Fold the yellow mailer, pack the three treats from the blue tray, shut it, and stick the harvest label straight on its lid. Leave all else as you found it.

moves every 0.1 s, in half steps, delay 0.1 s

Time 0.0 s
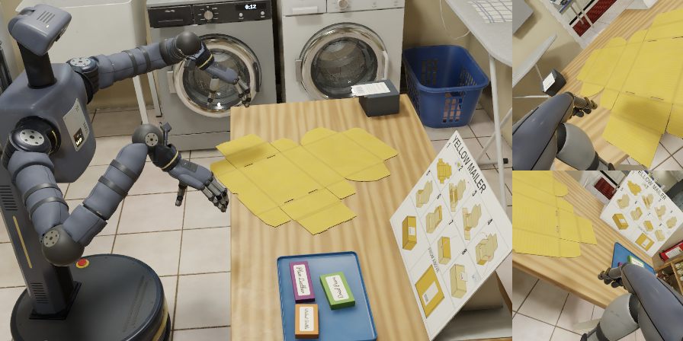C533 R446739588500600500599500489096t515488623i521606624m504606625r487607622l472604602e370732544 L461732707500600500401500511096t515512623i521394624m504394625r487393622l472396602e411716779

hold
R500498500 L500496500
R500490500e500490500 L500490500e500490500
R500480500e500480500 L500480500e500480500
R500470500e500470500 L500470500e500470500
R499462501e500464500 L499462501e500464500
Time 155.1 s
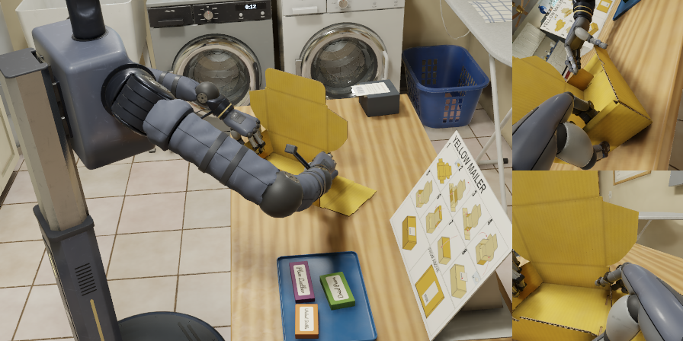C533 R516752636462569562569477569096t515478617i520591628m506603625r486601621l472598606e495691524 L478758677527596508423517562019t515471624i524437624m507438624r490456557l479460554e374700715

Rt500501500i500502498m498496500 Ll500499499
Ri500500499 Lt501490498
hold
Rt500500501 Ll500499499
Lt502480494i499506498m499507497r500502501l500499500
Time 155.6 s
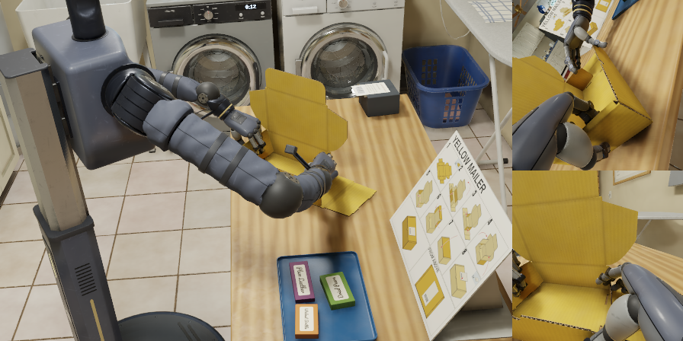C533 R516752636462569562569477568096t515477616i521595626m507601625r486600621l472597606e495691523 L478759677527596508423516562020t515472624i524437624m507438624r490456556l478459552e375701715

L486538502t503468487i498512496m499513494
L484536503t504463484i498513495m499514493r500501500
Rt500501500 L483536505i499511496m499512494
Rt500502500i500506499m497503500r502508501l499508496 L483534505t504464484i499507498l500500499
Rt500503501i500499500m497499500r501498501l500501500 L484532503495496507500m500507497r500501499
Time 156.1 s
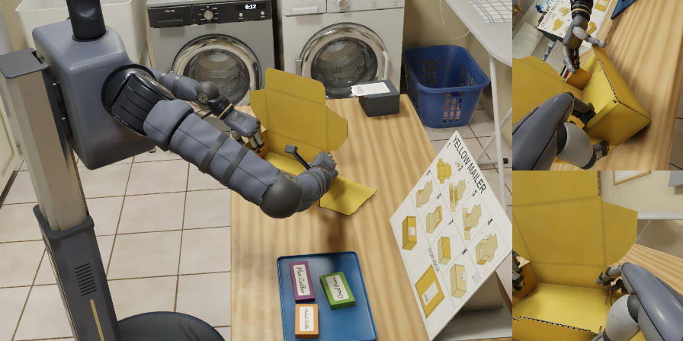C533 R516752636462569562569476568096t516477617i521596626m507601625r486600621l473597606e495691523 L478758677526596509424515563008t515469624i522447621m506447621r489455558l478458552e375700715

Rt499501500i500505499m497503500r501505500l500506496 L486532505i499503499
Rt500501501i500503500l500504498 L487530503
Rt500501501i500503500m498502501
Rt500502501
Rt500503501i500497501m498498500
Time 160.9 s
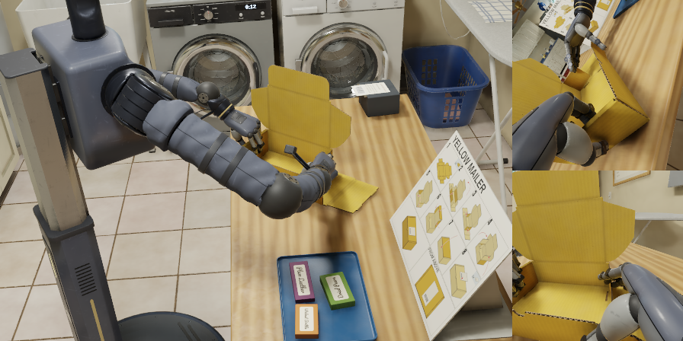C533 R516752636462569562569476568096t515487623i521605625m504606625r487607621l472604603e494691523 L477759677524597507422515561010t513469625i523442625m506445624r489456557l478459551e375701715

R492502494499506501500 L497504505489504518500t503488497
R481502487500512503500 L498506507489510515500
R474502483501518501500m495505499r504493501 L500506506489514515500t502488497i500502499m500503499
R468502475500522500500 L500506506491520514500
R463502474500524500500 L504508504492524512500
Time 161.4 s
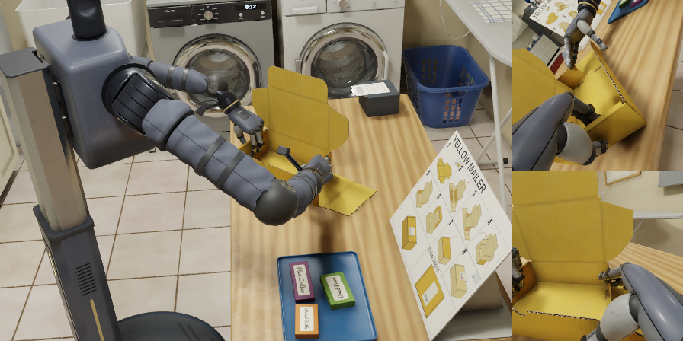C533 R513753634466569564574477564096t515487623i521605624m504608625r488607621l472604603e491693518 L477758678511599499424509564008t514467624i523443624m506445624r489456556l478459551e381698717

R462502472500526500500 L505508503495526510500
R462502475500526500500m495504499r503494502 L506508500497526505500
R466502479500522500500r503495502 L504508499497522503500
R470502484501520501500m495503499e462520481 L504508499497518503500
R479502489501514501500e475512487 L504508499497514503500
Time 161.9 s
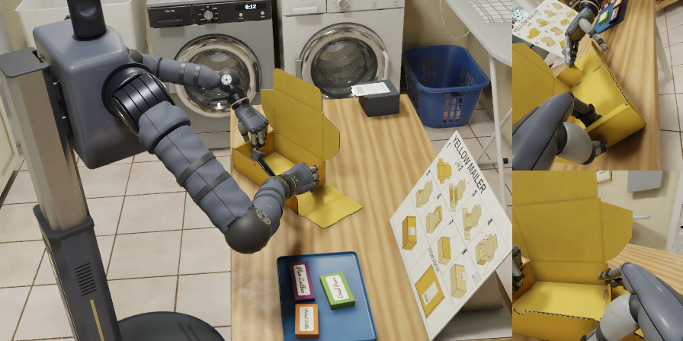C533 R504753627482569570586477546096t515487623i521605624m504608625r488607621l472604603e476701508 L478758679504600495439507579007t513467625i523445624m506445624r489457555l478459551e388697716

R488502492500510500500m496503498e482508492 L503510500500510503500
Re489506496
hold
R500502500 L499508499497500503500
Rr502496501
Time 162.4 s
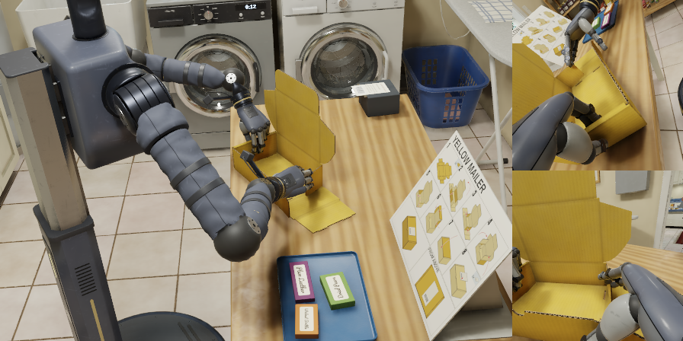C533 R500752625489569572590476537096t515487623i521605624m503607625r488606622l472604603e472703506 L479758679504600495447507585007t514466625i523445624m506445624r489457555l478459551e391697716

hold
Rr502496500
Rm497503500r502497500
R501504501
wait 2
Rm498503500
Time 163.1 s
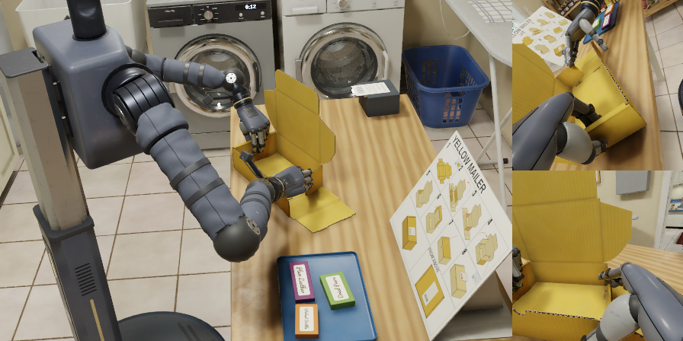C533 R500753625489569572590476537096t515487623i521605624m503607625r488606621l472604603e472703505 L479758678504600494447507585007t514467625i523445624m506445624r489457556l478459551e390697715

Rr502498501 Lt501489497
Rm498502500r501498501
R500502500t500492496i501513494m497511494r501503498l500509494
R499498499t500486493i500517490m497516489r501516490l500513490
R499490499t499485491m498517488r501516489
R499482499t497491494i500509493m499514488r500513490
R496472498i500503497m502503498r499504497l499504496
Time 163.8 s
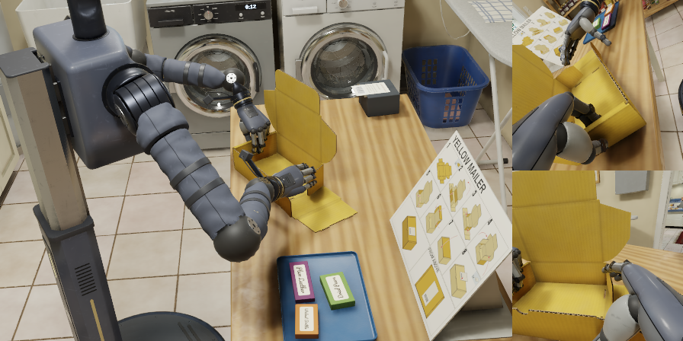C533 R499751624489569572590476537096t515473615i521620616m502625614r489621612l473615594e472702505 L479758678504600494447507585007t514466625i523445624m506445624r489457555l478459551e390697715

R492462497t501499499m502497502l499504496
R486452493m502495504
R481444490
R484456490
R493480495
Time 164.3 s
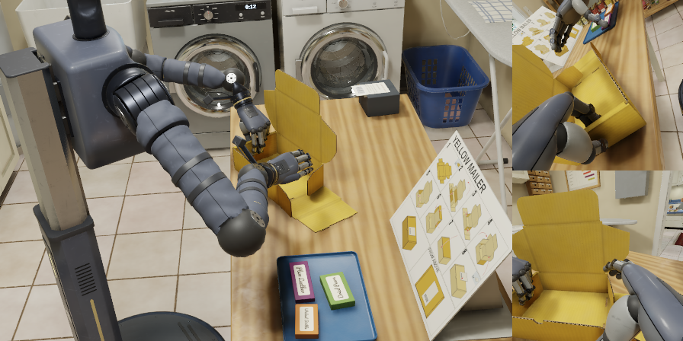C533 R495739622489569572590476537096t515471613i521622614m504623615r488623611l472617592e475696501 L479758678504600494447507585007t514466625i523445624m506445624r489457556l478459551e390697715

R500496500
hold
Lt500489496
hold
Lt500489497
R501500501
hold
Lm500503498
R501500501
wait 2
Rt500501501i499498502m500492502r499498501
Rt501506504i497493505m500462502r499480506l500494505
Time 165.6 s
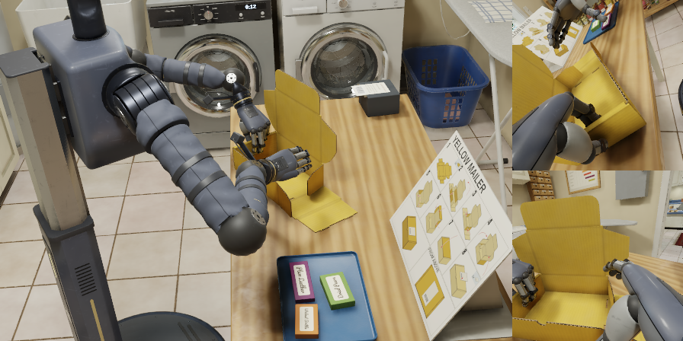C533 R495737622489569572590476537096t515471614i521622614m504623615r488623611l472617592e475694500 L479758678504600494447507585007t513466625i523445624m506445624r489457555l478459551e390697715

Rt501511507i495487508m501433484r500436496l502465514
Rt498514508i495486508m502436465r502424470l506431498
Rt500511506m502462461r503445452l506432466
Ri499495502r502479465l504462454
Rt501503501m501497490r501496482l501492471 Li500500501
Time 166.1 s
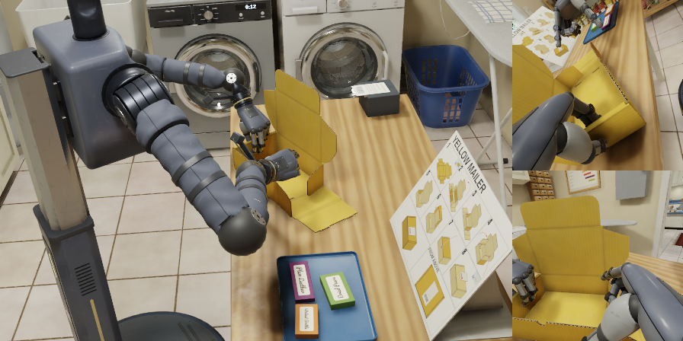C533 R495737622489569572590476537075t515486622i515606623m506546581r489541577l478541580e475694500 L479758678504600494447507585007t513466625i523445624m506445624r489457555l478459551e390697715

Rm500499496l501500493
Rm500499498r500500496l501500497
R500500500500498500500t499509501i500489502 L499510501t500492498i500500499m500502499
R501502499497494497500t499516501i500482498 L497510503501496504500t500498500m500501500
R501506499495488494500t500515498i500484496 L498508504502492506500t500501500i500499500m500499500
